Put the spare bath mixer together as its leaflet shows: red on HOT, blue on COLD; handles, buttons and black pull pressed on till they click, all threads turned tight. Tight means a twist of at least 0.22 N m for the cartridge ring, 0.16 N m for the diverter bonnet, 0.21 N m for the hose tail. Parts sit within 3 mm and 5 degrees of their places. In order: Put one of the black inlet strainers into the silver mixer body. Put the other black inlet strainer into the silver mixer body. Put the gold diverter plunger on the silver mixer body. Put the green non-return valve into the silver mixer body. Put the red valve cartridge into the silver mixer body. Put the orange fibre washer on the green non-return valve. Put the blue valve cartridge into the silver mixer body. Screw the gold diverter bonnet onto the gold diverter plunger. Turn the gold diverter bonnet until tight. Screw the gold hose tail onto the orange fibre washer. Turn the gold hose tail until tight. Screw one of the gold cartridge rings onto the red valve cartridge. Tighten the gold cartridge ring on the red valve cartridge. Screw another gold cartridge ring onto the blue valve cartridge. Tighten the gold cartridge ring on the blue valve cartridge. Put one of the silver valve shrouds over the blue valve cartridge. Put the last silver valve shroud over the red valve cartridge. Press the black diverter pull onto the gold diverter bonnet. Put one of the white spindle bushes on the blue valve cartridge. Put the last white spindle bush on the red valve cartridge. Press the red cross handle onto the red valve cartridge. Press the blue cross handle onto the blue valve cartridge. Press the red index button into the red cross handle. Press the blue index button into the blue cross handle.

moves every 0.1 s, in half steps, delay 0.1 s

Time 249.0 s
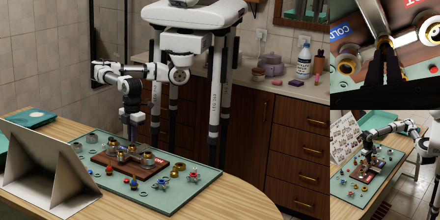C522 R471711686500600500571500429007e430661767

hold
hold
R500500500500500500515
hold
hold
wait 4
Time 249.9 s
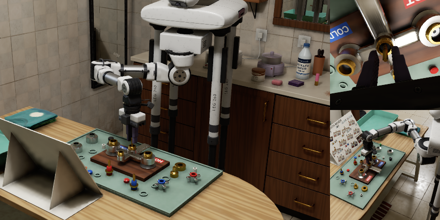C522 R471711686500600500571500429022e430661767

hold
R500478500500502500509
R498454502
R483434507500508500500
R463432514500516500500e504436528
R436460524500520500500e500450552
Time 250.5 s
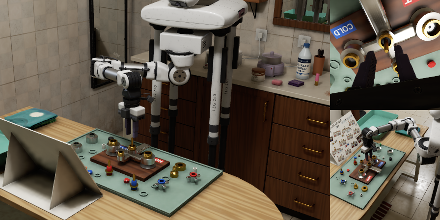C522 R468701687500600500567500426031e431652770

R414494532500522500500
R401518535500522500500
R401526535500520500500
R403526536500520500500
R403526536500522502500
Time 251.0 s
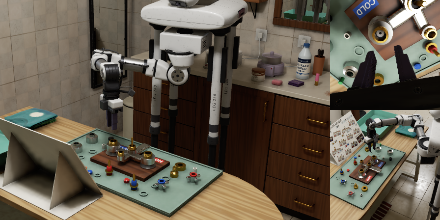C522 R445701696500600500552500414031e430654786

R403526536502522502500
R403526536502520500500
R403526536500520500500
R401526537500520502500
R401526535500522502500
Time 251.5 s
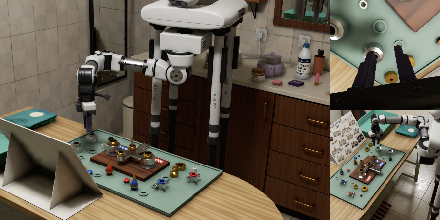C522 R419708706501600501534501406031e431657795

R403526536500522502500
R412534532500520502500
R424542529500518502500
R451546519500512502500
R477540508500506502500
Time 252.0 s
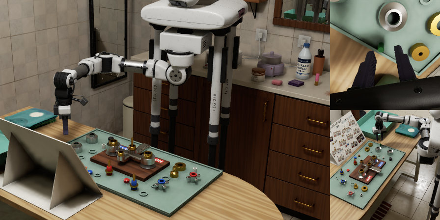C522 R397717714500600501517501402031e431661797

R494524502
hold
hold
hold
hold
R502514502
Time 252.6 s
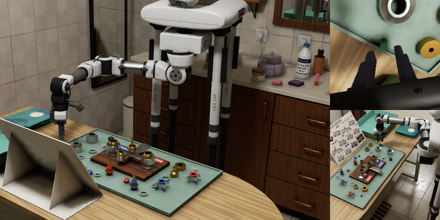C522 R395722715500600501515502401031e431663798

R502528504500500498500
R502532504
R500528502
R500522500
R500516500
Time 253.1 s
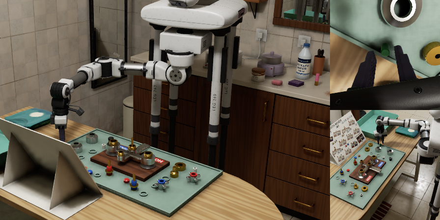C522 R395729716501600502515502401031e431667798

R500508500
hold
R500500500500500500469
hold
hold
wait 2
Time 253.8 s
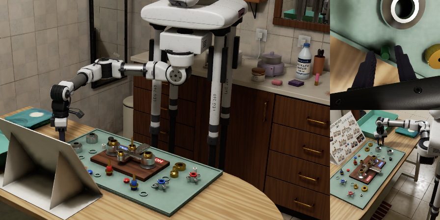C522 R395730715500600502515501401031e431667798

hold
hold
hold
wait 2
R506478496
R515456491
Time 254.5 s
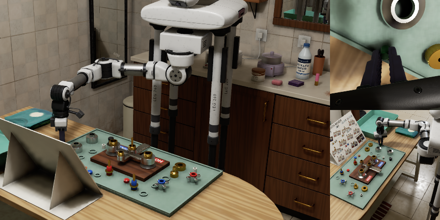C522 R395730715500600502515501401013e431667798

R534444478
R555444464e497480484
R573456451
R584468446
R588478444500500498500
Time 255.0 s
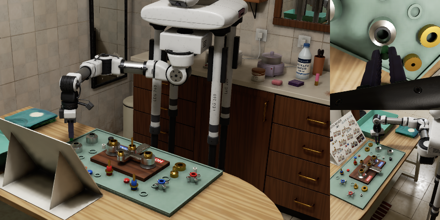C522 R408717707500600501515502401013e431662795

R588482444
R586482444
R588482444
R588482444
R588482444
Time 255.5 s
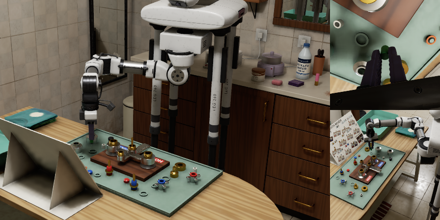C522 R434711690500600501515501401013e430658780

R588482444
R586482444
R584484446
R578488449500500498500
R559500462e509508451
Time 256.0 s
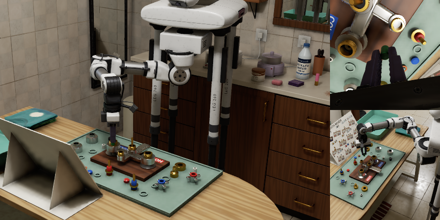C522 R455707677500600501515502401013e431654765

R536512476e506514468
R517512489
hold
hold
hold
R498504500
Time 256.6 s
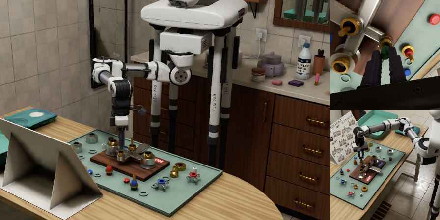C522 R461708672500600501515501401013e433656757

R498508498
R496510498
R496510500
R498510500
R500512500
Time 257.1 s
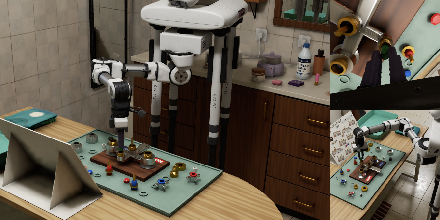C522 R461710672500600502515501401013e433657757

R500512500500500502500
R498510500
R500510500
R500512500
R500512500
